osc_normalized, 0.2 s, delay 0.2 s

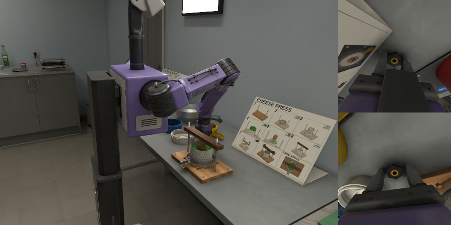R 411 19 18, 0 0 -100, -4 -100 0, 61. L 430 659 17, 0 1 -100, -77 -63 -1, 40. Base. Camera -247 -1058 620, 37 87 -32, 92 -39 1

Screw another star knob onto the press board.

[-0.004, -0.004, -0.001, 0.000, 0.000, 0.000, 0.56, 0.000, 0.000, 0.000, 0.000, 0.000, 0.000, 0.36, 0.000, 0.000, 0.000]
